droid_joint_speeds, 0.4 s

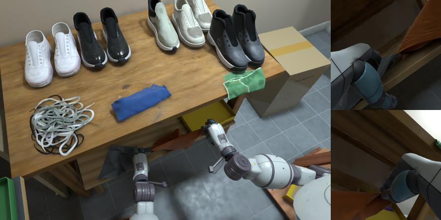R joints 63 32 -52 130 -40 -77 70, 734 -73 545, 71 -6 -71, 69 -14 71, 0, tips 19 49 154, 30 60 154, 5 62 154. L joints 44 33 -15 110 12 -35 22, 789 254 357, 45 -8 -89, -88 15 -45, 80, tips 22 -8 153, 31 -109 154, 6 -109 154. Torso joints 90. Base. Camera 342 345 1495, 50 -25 -83, -43 -90 1

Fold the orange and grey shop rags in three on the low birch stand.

[0.09, 0.00, 0.11, 0.12, 0.42, -0.31, -0.28, 1.00, 0.000, 0.000, 0.000, 0.000, 0.000, 0.000, 0.000, 0.000, 0.000, 0.00, 0.00, 0.00, 0.00, 0.00, 0.00, 0.00, 0.33, 0.000, 0.000, 0.000, -0.002, 0.001, 0.003, -0.002, 0.000, 0.002, 0.000, 0.000, 0.000, 0.000]
